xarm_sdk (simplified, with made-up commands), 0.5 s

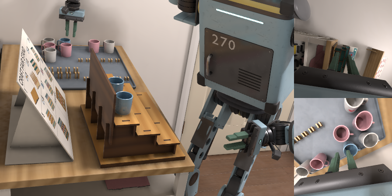R 124 -826 97, 3 -2 -100, 62 -78 3, 22. L 309 138 59, 90 -43 1, -1 0 100, 24. Base. Camera 1331 519 724, -72 -51 -46, -62 77 12
right.set_servo_cartesian([124.2, -825.8, 97.1, 178.1, -0.4, 38.5])
right.set_gripper_position(166)
left.set_servo_cartesian([308.5, 137.6, 58.5, 89.6, -0.2, 64.4])
left.set_gripper_position(186)
base.move(0.0, 0.0, 0.0)

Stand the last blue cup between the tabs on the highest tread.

right.set_servo_cartesian([120.9, -832.5, 88.1, 177.8, 0.0, 38.4])
left.set_servo_cartesian([308.7, 137.9, 58.4, 89.6, -0.2, 64.4])
